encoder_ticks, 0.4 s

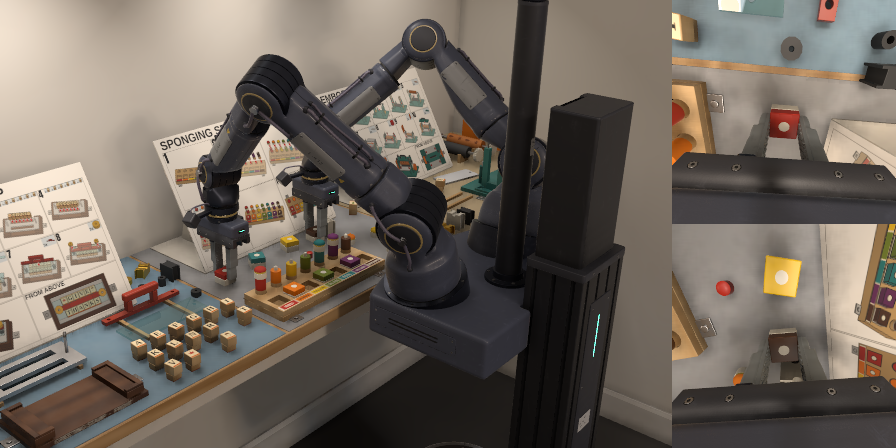R joints -19 55 11 89 -36 51 -32, 472 12 30, 0 0 -100, 100 -10 0, 31. L joints 22 36 13 101 -39 47 -73, 465 296 30, 0 0 -100, 100 0 0, 31. Torso joints 486. Base. Camera -777 1362 840, 61 -69 -40, -75 -66 1
1833,2676,2178,3065,1642,2634,1687,31,2293,2460,2201,3196,1602,2581,1221,31,486,0,0,2048

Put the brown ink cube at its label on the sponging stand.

1816,2587,2208,3072,1680,2720,1675,0,2295,2356,2235,3217,1656,2660,1187,1,486,0,0,2048
